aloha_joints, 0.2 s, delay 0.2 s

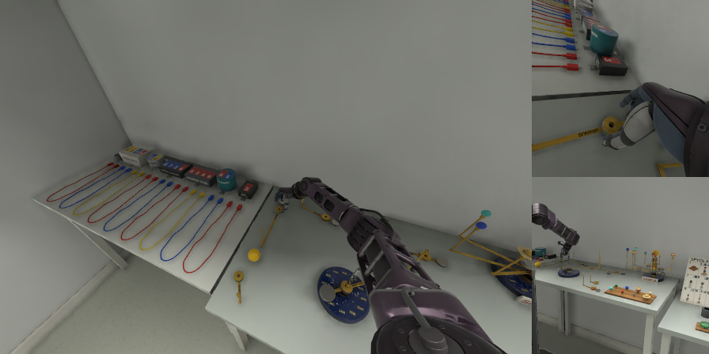R joints 46 42 -46 55 78 -44 -3, 610 -296 40, -1 31 -95, 100 4 0, 39, tips 12 4 105, 12 74 106, 5 37 62, -9 34 56, -18 33 50. Torso joints 703. Base. Camera 130 -35 636, 72 -29 -63, -38 -93 0
[0.806, 0.739, -0.801, 0.968, 1.367, -0.774, -0.049, 0.48, 0.012, 0.004, 0.105, 0.012, 0.074, 0.106, 0.005, 0.037, 0.062, -0.009, 0.034, 0.056, -0.018, 0.033, 0.050, 0.703, 0.000, 0.000, 0.000]

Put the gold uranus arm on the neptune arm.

[0.787, 0.694, -0.786, 0.878, 1.397, -0.738, -0.138, 0.40, 0.012, 0.008, 0.105, 0.012, 0.070, 0.106, 0.005, 0.037, 0.062, -0.009, 0.034, 0.055, -0.018, 0.033, 0.049, 0.703, 0.000, 0.000, 0.000]
